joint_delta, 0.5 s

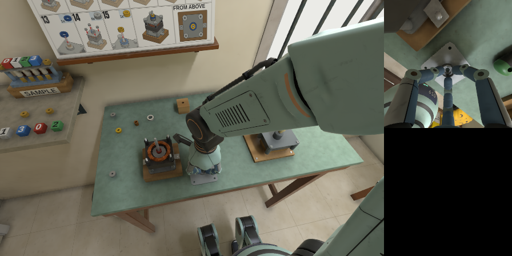R joints -22 0 135 -8 35 98, 276 114 22, -1 -1 -100, 33 -94 0, 18, tips 0 -17 144, 16 9 144, -14 8 144. Torso joints 150. Base. Camera 54 196 571, 57 -12 -81, -20 -98 0

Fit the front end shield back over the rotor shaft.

R496474488506538496485t500507497i490495495m509494495
